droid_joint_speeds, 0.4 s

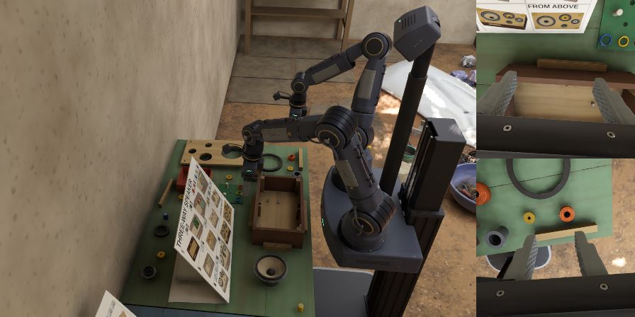R joints 26 -5 4 125 -22 51 -5, 298 -349 176, 6 0 -100, -9 -100 0, 43. L joints -33 33 -6 95 -21 57 38, 461 39 196, 11 0 -99, -2 -100 0, 87. Torso joints 530. Base. Camera 386 1191 1209, 7 -79 -61, -100 -10 1

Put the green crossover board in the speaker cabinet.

[0.17, 0.54, -0.23, 0.11, -0.26, -0.60, 0.08, 0.61, -0.01, 0.71, 0.08, -0.68, 0.10, 0.09, 0.03, 0.21, 0.000, 0.000, 0.000, 0.000]
